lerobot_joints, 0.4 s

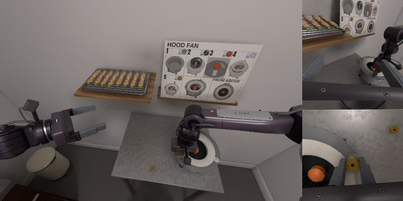R joints 82 42 -105 114 -74 -14 163, 381 -147 158, 0 0 -100, 4 100 0, 24. L joints -19 34 45 141 -71 18 -111, 393 195 447, 56 -80 -22, -79 -60 14, 110. Torso joints 921. Base. Head 0 44. Camera 136 1 775, 72 0 -70, 0 -100 0
{"right_j1.pos": 82.0, "right_j2.pos": 41.7, "right_j3.pos": -105.0, "right_j4.pos": 113.6, "right_j5.pos": -73.7, "right_j6.pos": -13.5, "right_j7.pos": 163.3, "right_grip.pos": 22, "left_j1.pos": -19.2, "left_j2.pos": 34.3, "left_j3.pos": 45.1, "left_j4.pos": 140.8, "left_j5.pos": -71.4, "left_j6.pos": 17.9, "left_j7.pos": -110.5, "left_grip.pos": 100, "t1.pos": 920.5, "forward.pos": 0.0, "left.pos": 0.0, "turn_left.pos": 0.0, "pan.pos": 0.3, "tilt.pos": 44.0}

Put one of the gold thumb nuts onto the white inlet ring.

{"right_j1.pos": 81.9, "right_j2.pos": 41.5, "right_j3.pos": -105.0, "right_j4.pos": 113.4, "right_j5.pos": -73.7, "right_j6.pos": -13.6, "right_j7.pos": 163.5, "right_grip.pos": 31, "left_j1.pos": -19.2, "left_j2.pos": 34.3, "left_j3.pos": 45.1, "left_j4.pos": 140.8, "left_j5.pos": -71.4, "left_j6.pos": 17.9, "left_j7.pos": -110.5, "left_grip.pos": 100, "t1.pos": 920.4, "forward.pos": 0.1, "left.pos": 0.0, "turn_left.pos": 0.0, "pan.pos": 0.3, "tilt.pos": 44.0}
